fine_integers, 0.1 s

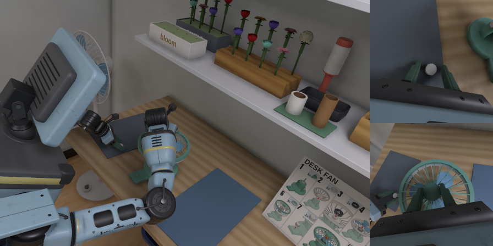R 635 30 203, 49 36 -79, 59 -81 1, 41. L 532 237 26, 62 -13 -77, -21 -98 0, 50. Base. Camera 55 -749 967, 53 62 -58, 81 -57 14
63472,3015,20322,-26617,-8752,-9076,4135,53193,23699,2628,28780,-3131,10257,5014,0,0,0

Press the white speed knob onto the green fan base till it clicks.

63555,3112,18243,-26835,-8859,-8743,3155,53323,23714,2504,28780,-3131,10257,1014,0,0,0
